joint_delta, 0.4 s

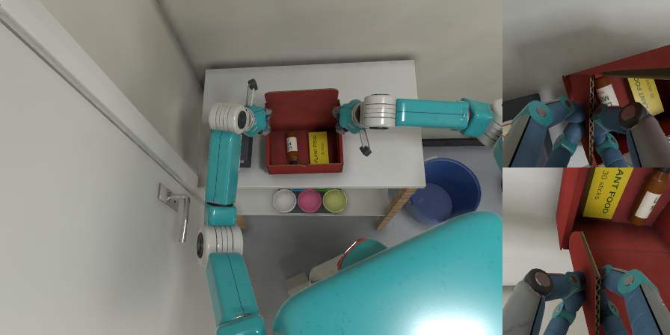R joints 46 37 -46 111 41 -89 31, 493 -142 173, 44 13 -89, 73 53 44, 3, tips 0 -8 121, 9 0 121, 0 9 122, -9 0 120. L joints 53 9 -20 71 42 -89 131, 582 50 185, 22 -40 -89, 4 -91 42, 4, tips 0 8 122, 9 0 120, 0 -9 122, -8 0 122. Torso joints 529. Base. Camera 92 137 1228, 34 0 -94, -40 -90 -14

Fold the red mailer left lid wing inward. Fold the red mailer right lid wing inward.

R466446476519370483671497t500510494i486500491m500483489r512500494 L411473516608443523652496t500489493i485500492m500518489r517500489 T501 B500500500
